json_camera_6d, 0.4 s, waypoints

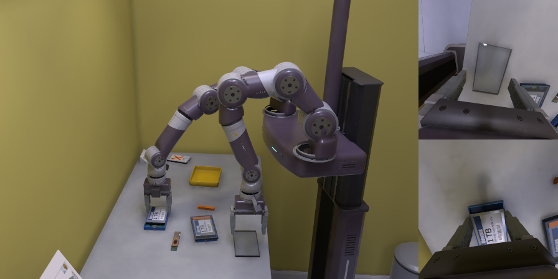R -192 260 1651, 0 89 46, 100 3 -5, 69. L 132 304 1472, 0 92 39, -100 0 -1, 94. Base. Camera 1736, 1 -92 -39
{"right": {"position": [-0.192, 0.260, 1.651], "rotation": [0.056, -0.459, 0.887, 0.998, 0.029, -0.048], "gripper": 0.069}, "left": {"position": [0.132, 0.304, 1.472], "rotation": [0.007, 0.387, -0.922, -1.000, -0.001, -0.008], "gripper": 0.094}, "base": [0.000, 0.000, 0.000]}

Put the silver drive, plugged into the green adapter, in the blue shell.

{"right": {"position": [-0.192, 0.261, 1.644], "rotation": [0.057, -0.490, 0.870, 0.998, 0.028, -0.049], "gripper": 0.059}, "left": {"position": [0.132, 0.304, 1.472], "rotation": [0.007, 0.387, -0.922, -1.000, -0.002, -0.008], "gripper": 0.094}, "base": [0.000, 0.000, 0.001]}
